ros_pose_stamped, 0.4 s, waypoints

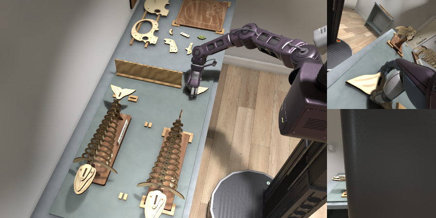R 449 -322 31, 0 0 -100, 8 100 0, 52, tips 12 7 104, 21 71 105, 5 72 105, -8 34 49, -18 33 44. Base. Camera 402 703 1289, 12 -57 -81, -98 -21 0
pose: {position: {x: 0.4492, y: -0.3217, z: 0.0311}, orientation: {x: 0.039, y: 0.999, z: 0.000, w: 0.002}}
gripper: {position: 0.0517}
thumb: {thumb_x: 0.0125, thumb_y: 0.0072, thumb_z: 0.1044}
index: {index_x: 0.0212, index_y: 0.0709, index_z: 0.1050}
middle: {middle_x: 0.0052, middle_y: 0.0721, middle_z: 0.1050}
ring: {ring_x: -0.0084, ring_y: 0.0338, ring_z: 0.0492}
little: {little_x: -0.0179, little_y: 0.0334, little_z: 0.0442}
base: {forward: 0.0000, left: 0.0000, turn_left: 0.000}

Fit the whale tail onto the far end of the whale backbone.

pose: {position: {x: 0.4493, y: -0.3212, z: 0.1029}, orientation: {x: 0.038, y: 0.999, z: 0.000, w: 0.002}}
gripper: {position: 0.0369}
thumb: {thumb_x: 0.0144, thumb_y: 0.0294, thumb_z: 0.1013}
index: {index_x: 0.0190, index_y: 0.0549, index_z: 0.1030}
middle: {middle_x: 0.0056, middle_y: 0.0660, middle_z: 0.1036}
ring: {ring_x: -0.0084, ring_y: 0.0348, ring_z: 0.0472}
little: {little_x: -0.0176, little_y: 0.0336, little_z: 0.0438}
base: {forward: -0.0001, left: 0.0000, turn_left: -0.001}
